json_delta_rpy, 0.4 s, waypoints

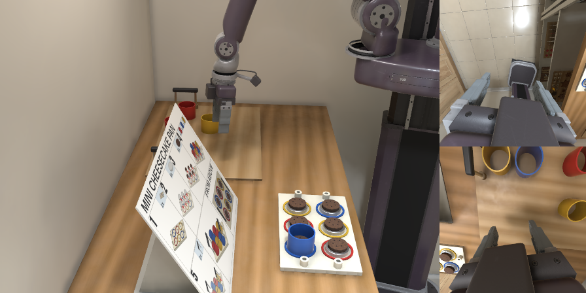R 211 -559 974, 5 -6 -100, -85 -53 -1, 68. L 442 212 1093, 0 0 -100, 0 -100 0, 94. Base. Camera 1437 -150 1594, -84 -28 -47, -32 95 0

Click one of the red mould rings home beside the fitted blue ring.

{"right": {"position": {"x": -116.6, "y": -103.4, "z": -8.5}, "rotation": {"roll": -1.4, "pitch": -0.2, "yaw": -9.6}}, "left": {"position": {"x": -0.1, "y": -0.1, "z": 0.1}, "rotation": {"roll": 0.0, "pitch": -0.1, "yaw": 0.0}}, "base": {"forward": -0.1, "left": 0.1, "turn_left": 0.0}}
